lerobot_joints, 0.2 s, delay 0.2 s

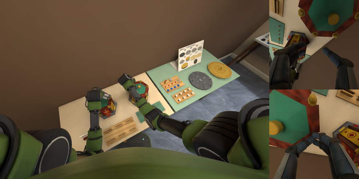R joints -32 21 78 -36 -88 -106, 558 9 1022, -3 4 -100, -71 70 5, 0, tips 0 -6 144, 12 3 145, -12 2 145. L joints 1 -13 127 -17 -70 -122, 479 220 1099, 32 -27 -91, 64 77 0, 46, tips 0 32 146, 12 -31 146, -12 -31 147. Torso joints 834. Base. Head -3 60. Camera 99 -3 1823, 50 -3 -87, -5 -100 0
{"right_j1.pos": -32.0, "right_j2.pos": 20.5, "right_j3.pos": 77.6, "right_j4.pos": -35.9, "right_j5.pos": -88.1, "right_j6.pos": -105.6, "right_grip.pos": 0, "right_thumb_x.pos": 0.0, "right_thumb_y.pos": -6.4, "right_thumb_z.pos": 144.2, "right_index_x.pos": 11.5, "right_index_y.pos": 3.2, "right_index_z.pos": 145.3, "right_middle_x.pos": -11.5, "right_middle_y.pos": 2.5, "right_middle_z.pos": 145.4, "left_j1.pos": 1.2, "left_j2.pos": -13.4, "left_j3.pos": 126.5, "left_j4.pos": -16.7, "left_j5.pos": -70.3, "left_j6.pos": -122.4, "left_grip.pos": 36, "left_thumb_x.pos": 0.0, "left_thumb_y.pos": 32.1, "left_thumb_z.pos": 145.8, "left_index_x.pos": 11.5, "left_index_y.pos": -30.8, "left_index_z.pos": 146.4, "left_middle_x.pos": -11.5, "left_middle_y.pos": -31.1, "left_middle_z.pos": 146.5, "t1.pos": 834.1, "forward.pos": 0.0, "left.pos": 0.0, "turn_left.pos": 0.0, "pan.pos": -3.1, "tilt.pos": 60.1}

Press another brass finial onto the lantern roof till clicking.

{"right_j1.pos": -31.9, "right_j2.pos": 20.7, "right_j3.pos": 74.5, "right_j4.pos": -35.8, "right_j5.pos": -85.9, "right_j6.pos": -104.2, "right_grip.pos": 0, "right_thumb_x.pos": 0.0, "right_thumb_y.pos": -3.0, "right_thumb_z.pos": 143.6, "right_index_x.pos": 11.5, "right_index_y.pos": 0.5, "right_index_z.pos": 144.8, "right_middle_x.pos": -11.5, "right_middle_y.pos": 0.5, "right_middle_z.pos": 145.0, "left_j1.pos": 1.2, "left_j2.pos": -13.0, "left_j3.pos": 126.1, "left_j4.pos": -16.7, "left_j5.pos": -70.4, "left_j6.pos": -122.5, "left_grip.pos": 37, "left_thumb_x.pos": 0.0, "left_thumb_y.pos": 32.0, "left_thumb_z.pos": 145.9, "left_index_x.pos": 11.5, "left_index_y.pos": -30.9, "left_index_z.pos": 146.4, "left_middle_x.pos": -11.5, "left_middle_y.pos": -31.7, "left_middle_z.pos": 146.0, "t1.pos": 833.5, "forward.pos": -0.1, "left.pos": 0.1, "turn_left.pos": 0.0, "pan.pos": -3.1, "tilt.pos": 60.1}
